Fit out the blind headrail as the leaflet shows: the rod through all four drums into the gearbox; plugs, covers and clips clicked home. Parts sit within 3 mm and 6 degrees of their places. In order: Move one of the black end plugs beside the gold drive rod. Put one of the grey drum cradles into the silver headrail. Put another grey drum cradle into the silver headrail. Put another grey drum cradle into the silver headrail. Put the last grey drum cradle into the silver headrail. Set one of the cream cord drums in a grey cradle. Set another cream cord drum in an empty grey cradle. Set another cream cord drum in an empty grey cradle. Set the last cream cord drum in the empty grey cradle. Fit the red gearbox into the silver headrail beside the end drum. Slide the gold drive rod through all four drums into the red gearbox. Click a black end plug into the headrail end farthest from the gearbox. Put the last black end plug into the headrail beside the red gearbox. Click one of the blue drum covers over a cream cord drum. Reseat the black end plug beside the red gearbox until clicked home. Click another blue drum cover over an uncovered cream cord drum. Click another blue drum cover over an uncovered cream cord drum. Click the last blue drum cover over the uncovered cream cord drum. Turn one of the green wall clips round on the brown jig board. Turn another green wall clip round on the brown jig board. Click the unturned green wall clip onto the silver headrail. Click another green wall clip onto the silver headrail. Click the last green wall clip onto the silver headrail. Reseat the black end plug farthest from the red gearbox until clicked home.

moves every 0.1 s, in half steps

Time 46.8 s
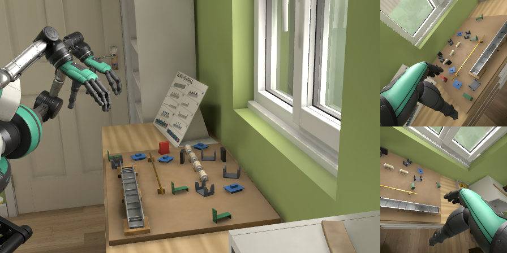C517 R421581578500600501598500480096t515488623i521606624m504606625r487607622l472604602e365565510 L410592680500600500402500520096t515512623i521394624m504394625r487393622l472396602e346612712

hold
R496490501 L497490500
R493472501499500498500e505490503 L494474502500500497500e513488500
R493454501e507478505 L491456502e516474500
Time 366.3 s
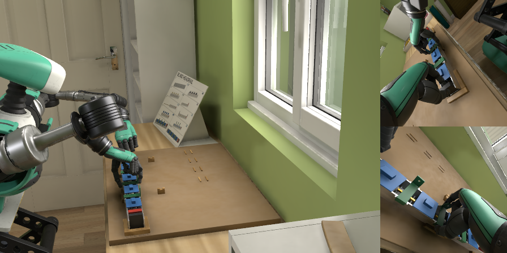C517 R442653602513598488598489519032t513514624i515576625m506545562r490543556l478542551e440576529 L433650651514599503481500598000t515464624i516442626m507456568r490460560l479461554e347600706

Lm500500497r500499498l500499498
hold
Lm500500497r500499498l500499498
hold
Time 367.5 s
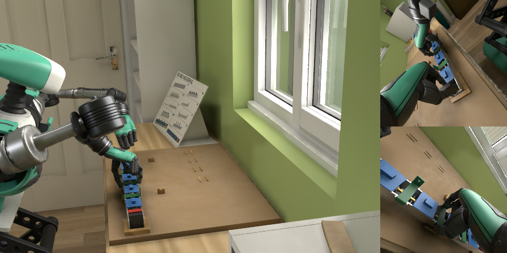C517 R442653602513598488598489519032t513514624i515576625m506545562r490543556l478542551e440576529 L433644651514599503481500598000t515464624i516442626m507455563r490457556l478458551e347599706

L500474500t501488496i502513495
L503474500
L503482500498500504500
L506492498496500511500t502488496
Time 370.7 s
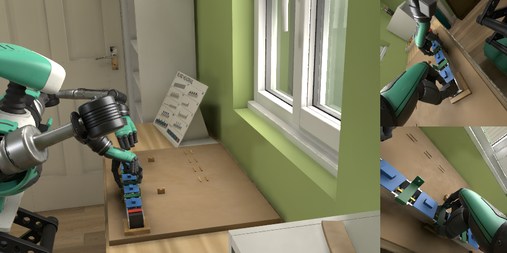C517 R442653602513598488598489519032t513514624i515576625m506545562r490543556l478542551e440576529 L433646651514599503479500598000t515464624i516442625m507455563r490457556l478458551e348600706

L500512497507500502500
L499512496507500502500
L500510497506500501500
L500510497
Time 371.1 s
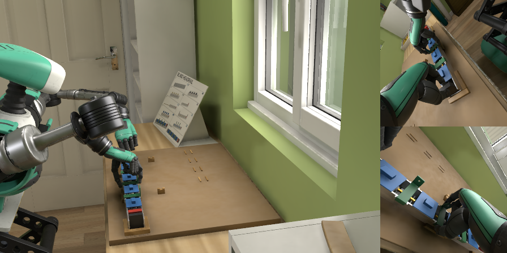C517 R442653602513598488598489519032t513514624i515576625m506545562r490543556l478542551e440576529 L433649651513599508479495598000t515464624i516442625m507455563r490457556l478458551e349599706

L500508497
L500506497
L501504502497500500500
L501504504494500499500
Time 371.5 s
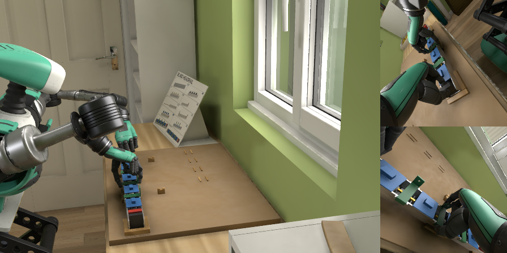C517 R442653602513598488598489519032t513514624i515576625m506545562r490543556l478542551e440576529 L433650650513599507480495598000t515464624i516442625m507455563r490457556l478458551e349599706

L499504506490500497500
L498504507488500497500
L498504507490500497500
hold
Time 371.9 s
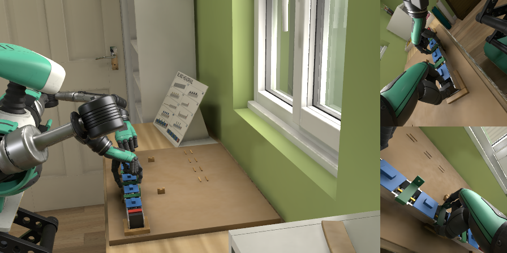C517 R442653602513598488598489519032t513514624i515576625m506545562r490543556l478542551e440576529 L433651651515599500480503598000t515464624i516442625m507455563r490457556l478458551e347600706

hold
hold
Lt503479492i504521491m500500501r500500501l501501501
L500506500t504468485i506531484
L500514500t505465482i507534481
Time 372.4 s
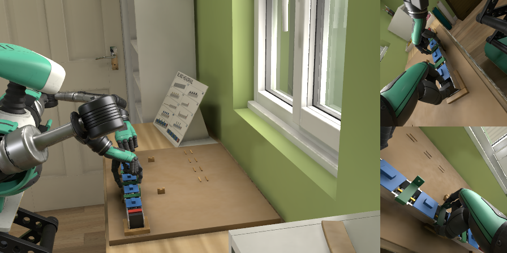C517 R442653602513598488598489519032t513514624i515576625m506545562r490543556l478542551e440576529 L433651651515599500480503598000t515463624i516443625m507455564r490457557l478459552e346601706

L500524500t505466483m500500499r500500499
L500530500l500499499
L500536503500500503500t505467483
hold
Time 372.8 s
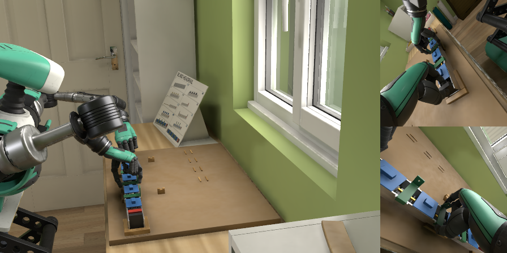C517 R442653601514598488598489519031t513515624i515577625m506545562r490543556l478542551e440576529 L433652651516599499479504598000t514462623i516442625m507455563r490457556l478458551e346601706

L500530503
L501512502
L501498502
L501492502
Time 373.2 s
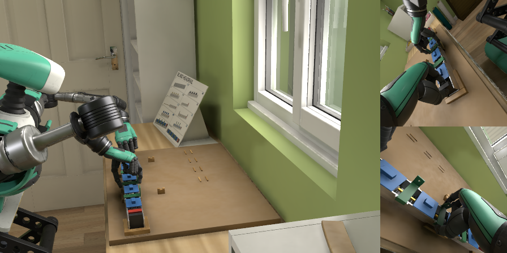C517 R442653601513598488598489519031t513515624i515577625m506545562r490543556l478542551e440576529 L433652651515599499479504598000t514462623i516442625m507455563r490457556l478458551e346601706

L500490500
L500490500
hold
hold
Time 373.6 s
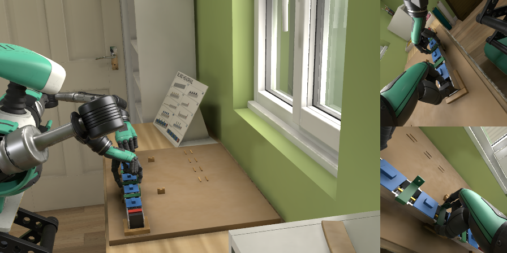C517 R442653601513598488598489519031t513514624i514577625m506545562r490543556l478542551e440576528 L433651651514599499479504598000t514463624i516442625m507455563r490457556l478458551e346601706

hold
hold
hold
hold
hold
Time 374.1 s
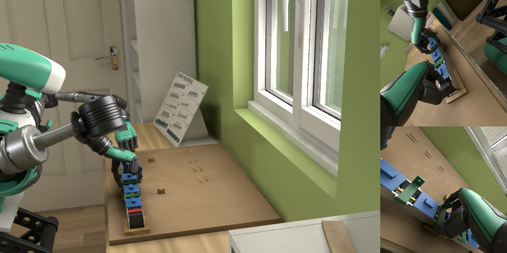C517 R442653601513598488598489519031t513514624i514577625m506545562r490543556l478542551e440576528 L433651651514599499479504598000t514463624i516442625m507455563r490457556l478458551e346601706

hold
hold
hold
hold
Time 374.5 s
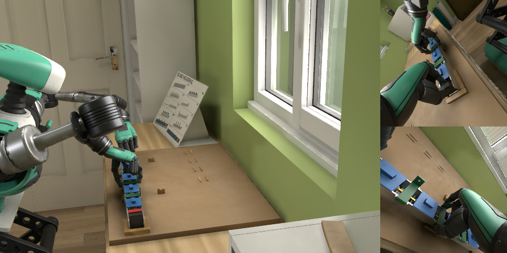C517 R442653601513598488598489519031t513514624i514577625m506545562r490543556l478542551e440576528 L433651651514599499479504598000t514463624i516442625m507455563r490457556l478458551e346601706

Rt501520496i503480496 Lt504468484i506533482
R500506500t500510499i501490499 L500498500t502484494i503517493
R500504500t500499500i499500500 L500502500t500501500i499500500
Ri499501500 Li499499500
Rt500499500i500502500 Lt499501500i499498500
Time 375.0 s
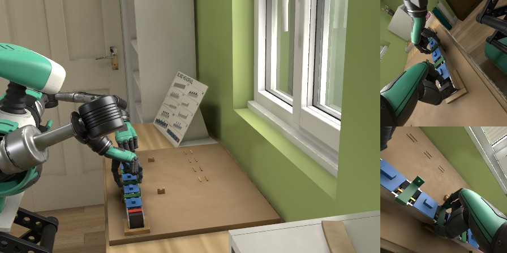C517 R442653602513598488598489519034t513512624i514578625m506545562r490543556l478542551e440576529 L433652651514599499479504598002t515465624i516441626m507455563r490457556l478458551e346601706

Rt500499500i500502500 Lt500501500i500498500
R500500497t500497500i500503500 Lt500502499i500497499
R500496497t501494500i500506500m500500502r500499502l500500502 L500496500t501506500i500496500m500500502r500502503l500501501
R500488500t502497500i501505500m500499509r500498506l500499503 L500488500t500505500m500501507r500502506l501502505
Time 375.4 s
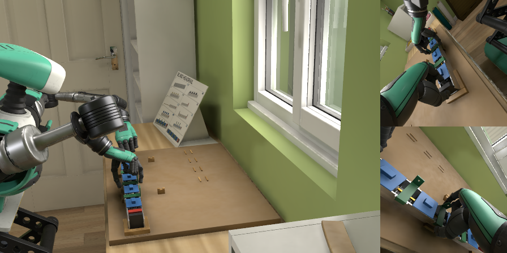C517 R442653601513598488598489519039t513509624i514582625m506545563r490543556l478542551e440576528 L433651651514599499479504598006t515467624i516437625m507455563r490458557l478458551e346601706

R500478500m500499507r500498504l501497504 L499478498t500503501m500501505r500502506l500502504
R500468500t501501500m500500507r500497504l501498505 L499470498i499500500m499502505r500500502l501502506
R499462498m500500505r500498504l500500503 L500462500m499502504r500500502
R500458500l500500503 L500458500r500500502l501500504
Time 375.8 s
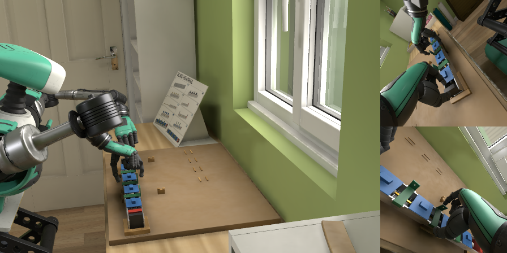C517 R442647601513598488598489519041t515508624i515585625m506544572r490539562l478539557e439574526 L433645651514599500479503598009t515471625i515436626m506458570r490459562l479461558e346600706

R500472500 L500472500m500500502r500501503l500500502
Rr500500502 L500490500m500499502r500500502
Rr500501501l501500501 Lr500500502
Rr500501501
